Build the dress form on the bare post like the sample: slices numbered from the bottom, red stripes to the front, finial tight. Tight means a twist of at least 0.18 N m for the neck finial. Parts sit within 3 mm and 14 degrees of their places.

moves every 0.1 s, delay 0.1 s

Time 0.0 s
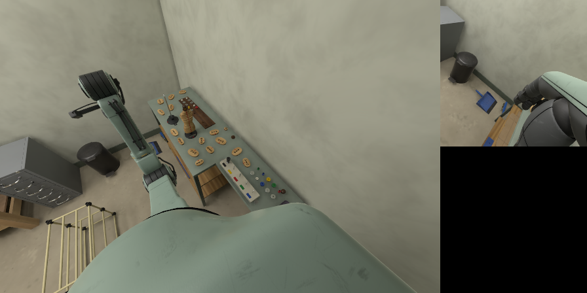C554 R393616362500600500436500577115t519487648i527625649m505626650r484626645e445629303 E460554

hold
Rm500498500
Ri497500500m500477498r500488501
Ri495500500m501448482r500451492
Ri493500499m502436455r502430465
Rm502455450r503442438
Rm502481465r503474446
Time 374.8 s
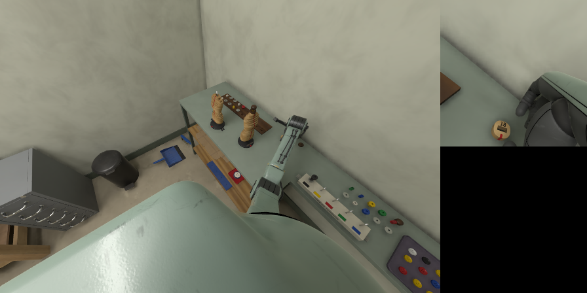C555 R603679392495600504566500575027t522524629i522588631m508552590r487548580e546643293 E555555

R501499499500490499500
R500499499500495500500
hold
hold
R500501501t500501500i500499500
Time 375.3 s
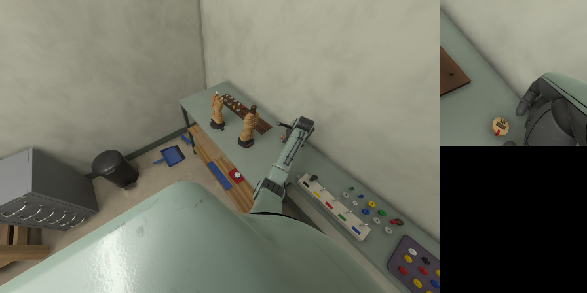C555 R603679392496600503555500584027t522524629i522588631m508552590r487548580e547643292 E555555

R497508506500499500500t500504500i500496500
R494515509500498500500t501508500i501493500
R495518507t500510500i501490500
R498517504t500510500i501490500
R500510501i501495500
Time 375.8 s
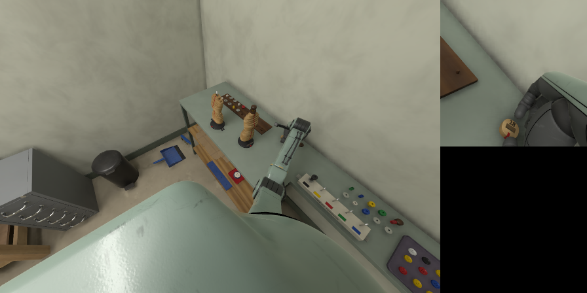C555 R601685394495600502553500585014t522533629i523579631m508552590r487548580e547642293 E555555

Rt500499500i500499500
Rt500495499i500498499m500500499r500500499
R499503500t501497498i501496498m500500496r500500496
Rt501500498
Rt501504499i501496499m500500496r500500496
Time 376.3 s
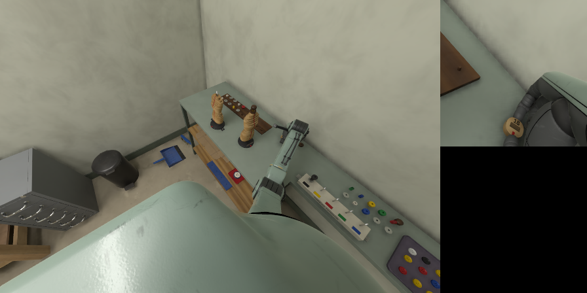C555 R601686395496600503553500585013t522532628i524575629m508553587r487548577e546643293 E555555

Ri500496500m500500496r500500497
Rm500500496r500500497
R500501499i500495499m500500496r500500497
R500501499m500500496r500501497
R501501499m500500496r500501497
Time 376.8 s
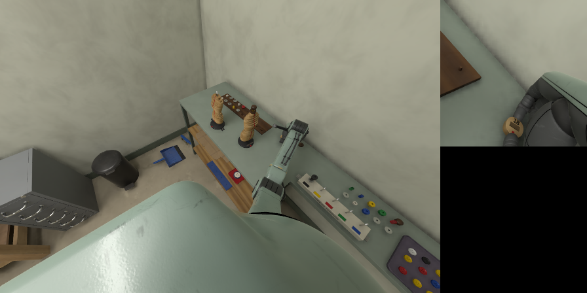C555 R601686395496600503553500585011t523534628i524575630m508553581r487548572e546643293 E555555

R501499499
R500491500m500501497r500501498
R498482502
R489473509500502500500
R479467516500505500500t499502499r500502499
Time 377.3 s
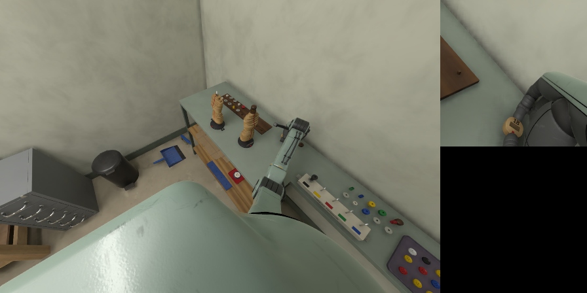C555 R600681395496600503554500584011t523534628i524575630m508554576r487550569e546642295 E555555

R469463522500506500500
R463463524500507500500
R461462524500507500500
R460463523499507500500
R458463521499507500500
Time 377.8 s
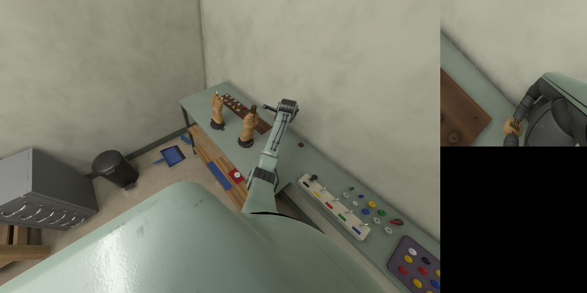C555 R582661407496600504564500577011t523534628i524575630m508554576r487552568e538635306 E555555

R456464518500506500500
R454465516500506500500
R452466514500506500500
R451468512499505501500
R451469510499504501500
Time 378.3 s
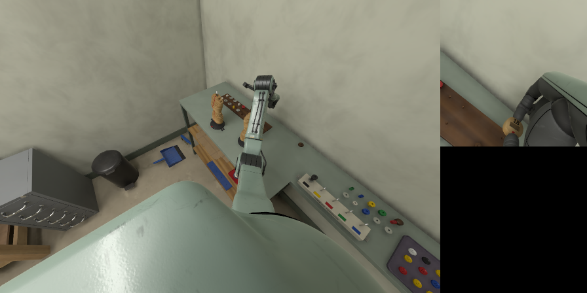C555 R556642416497600504573499568011t523534628i524575630m508554576r487552568e525627317 E555555

R450469508500504500500
R449470507500503500500
R448472507499503500500
R449473506499503500500
R447476506500502500500
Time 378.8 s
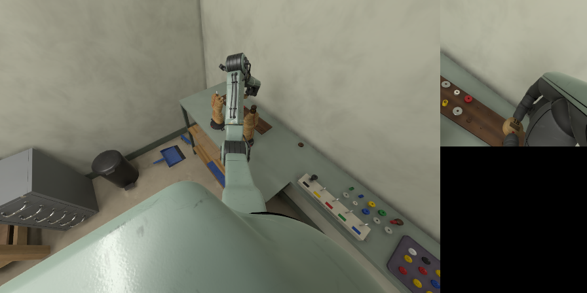C555 R528625420497600504578500563011t523534628i524575630m508554576r487552568e509616325 E555555

R446479506500502500500
R447485505
R451491505500502501500
R464499504
R477502502500501500500
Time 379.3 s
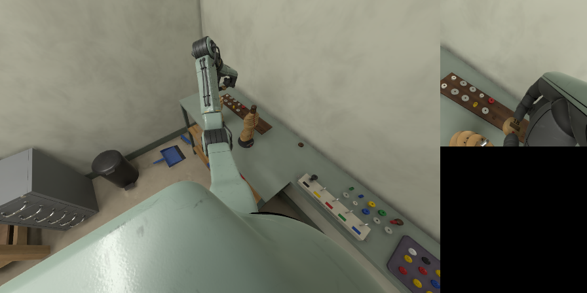C555 R500617423497600504580500560011t523534628i524575630m508554576r487552568e493607328 E555555

R490503500
R497500500
hold
R500500500
hold
R500504501
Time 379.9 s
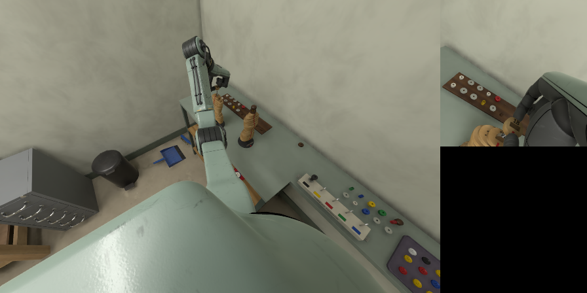C555 R496618423497600504581500559011t523534628i524575630m508554576r487552568e491607328 E555555

R501507501
R502508501500501500500
R502507500
R500505499
R498503498
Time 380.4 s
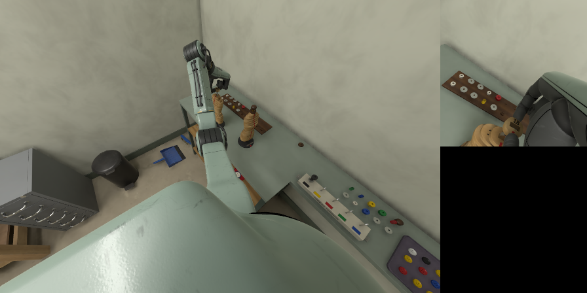C555 R496621424497600504581500559011t523535628i524575630m508554576r487552568e492608328 E555555

R498505498
R499508499
R500508499
R501508499
R502506500
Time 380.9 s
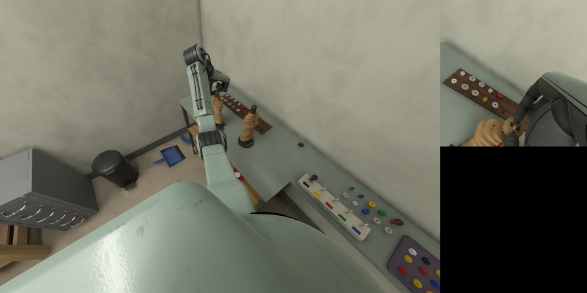C555 R496625423497600504581500559011t523534628i524575630m508554576r487552568e492611326 E555555

R503504501
R502505501
R501507500
R501507500
R500504500
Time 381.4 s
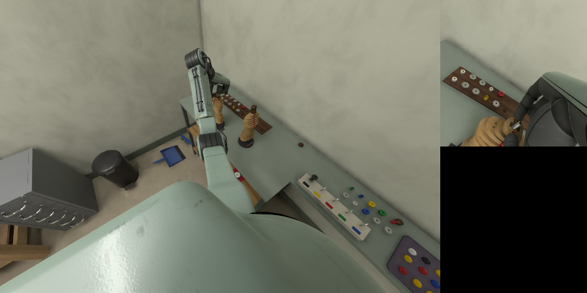C555 R497628423497600504581500559011t523534629i524575630m508554576r487552568e492612326 E555555

hold
hold
Rt500501500i501496499
Ri500498500
Rt500499500i500501500
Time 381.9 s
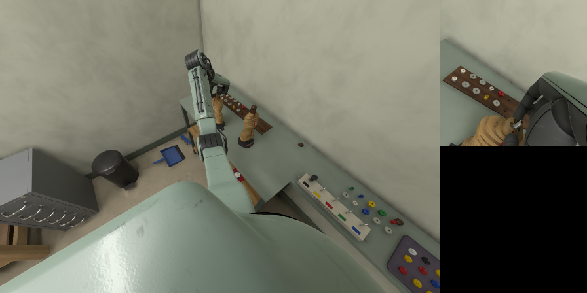C555 R496629423497600504581500559011t523534629i524576631m508554576r487552568e492613326 E555555

R501499499
R502493497t500499499i500501499
R505485494t500499500
R515481489500503501500t500497500i500503500
R527483485501506501500t500492502i499508500m500499504r500498503
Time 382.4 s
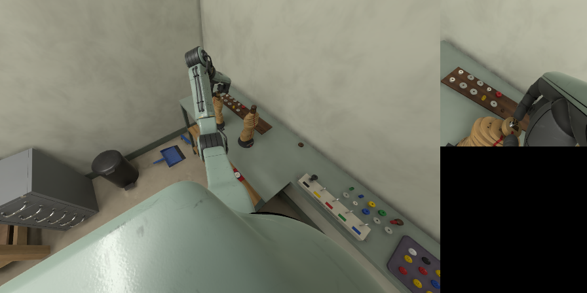C555 R500623420497600505582500557015t523532629i523578630m508554576r487552568e494612326 E555555

R542497483502510501500t500490501i499510500m500498508r500499506
R553511484502514501500t500494500m500498509r500499506
R558518487501516501500t499499499m500500508r500499507
R558519490501516501500m500501506r500498505
R558519491501516500500t500501499r500498504
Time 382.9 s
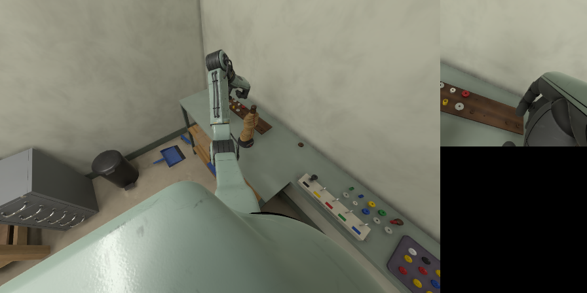C555 R527628413496599509594501535027t522524629i522588630m508552587r487549577e507620323 E555555

R558517491501516500500r500499502
R558516491501515500500
R558516489501515500500r500500501
R558517485501515499500
R557517482501515499500
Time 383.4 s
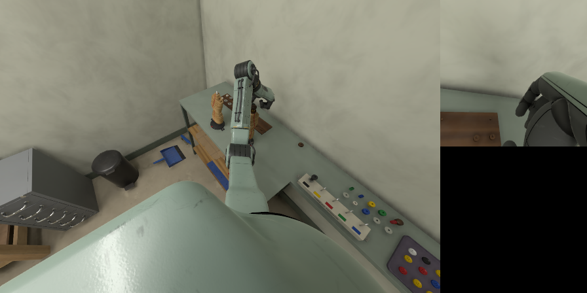C555 R560637408499599512600501506027t522524628i522588630m508552589r487548580e521623320 E555555

R554519479501515499500
R552521477501515499500
R550525475501515500500
R547528474502515500500
R545531474501514499500
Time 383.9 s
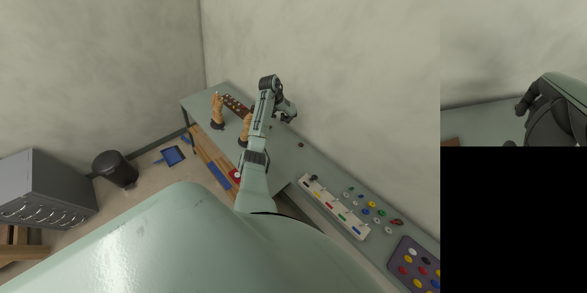C555 R588650395502599514597501478027t522524628i522588630m508552589r487548580e534628314 E555555

R544534475501514499500
R543536476501514499500
R541538477501514499500
R538537479501513499500
R533535482501511499500
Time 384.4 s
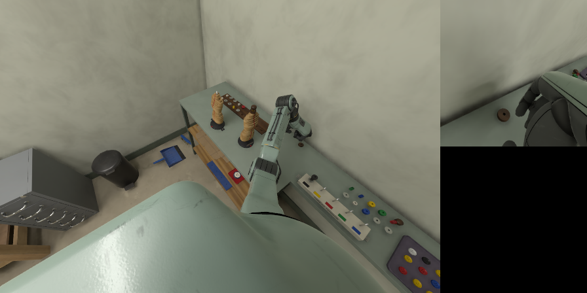C555 R612670382507599515588501453027t522524628i522588630m508552589r487548580e544631308 E555555

R525527487501508499500
R516517492500506499500
R507508496500503499500
hold
hold
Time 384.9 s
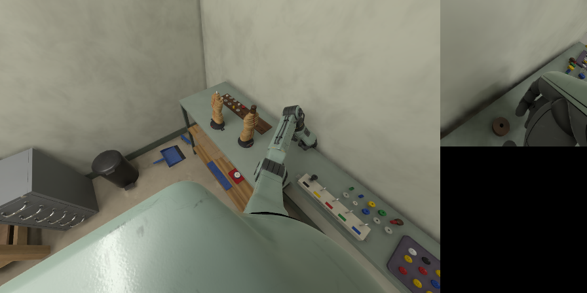C555 R620679378509599515583500445027t522524628i522588630m508552589r487548580e547630307 E555555

hold
R500500500
hold
R502501501
R506504503
R509509505
R510514506
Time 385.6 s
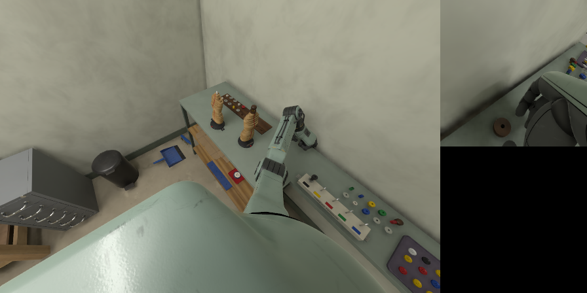C555 R622680379509599514584500445027t522524628i522588630m508552589r487548580e549628309 E555555

R508514505
R503512503
R500507501
R499503500
hold
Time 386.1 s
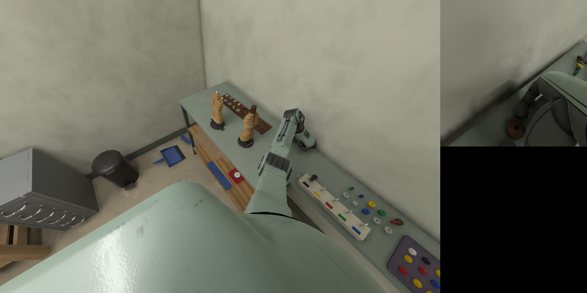C555 R624686381509599514584500445027t522524628i522588630m508552589r487548580e550624310 E555555

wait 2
R500502500t500502500i500499500
R500503500t500505500i500495500
Rt500508501i501492501
R500503500t500510501i501490501
R501503499t500509500i501490500
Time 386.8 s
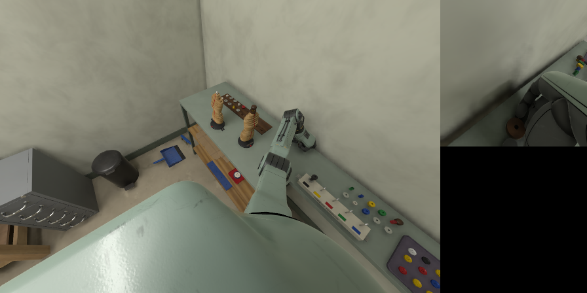C555 R624686381509598515584500445018t522529629i523582630m508552589r487548580e551624311 E555555

Rt500505500i500498500
Rt500497499i500499499r500500499
Rt500499498i500497498m500500496r500500497
Rt500499499r500500496
R500502499t500502499i501496499m500500496r500500496
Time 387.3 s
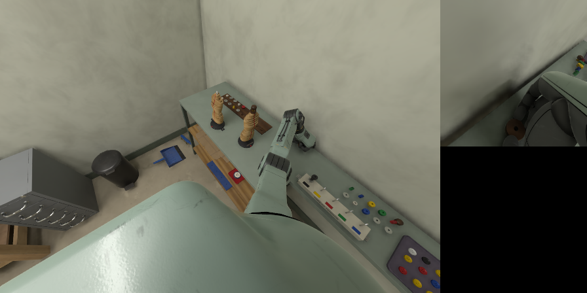C555 R624686381509598515584500445016t522530628i523578630m508553587r487548578e551625310 E555555

R500501500t500503500m500500496r500500497
R499500500m500500496r500500497
R499498500m500500496r500500497
R500497500i500495499m500500496r500501497
R500495500
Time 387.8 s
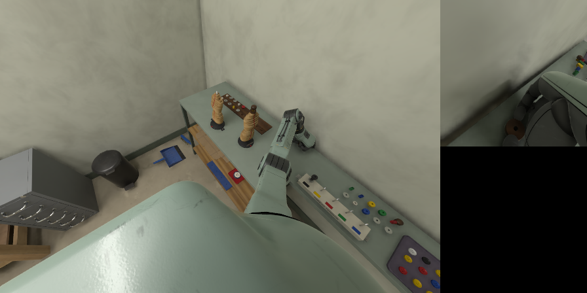C555 R624686381509598515584500445014t523532629i524578630m508553580r487548572e550625310 E555555

R500494500m500501497r500501497
R500494501t500501499i501496499r500501498
R501494501t499499499i500498499m500500501
Rm500500503r500500502
R500499499
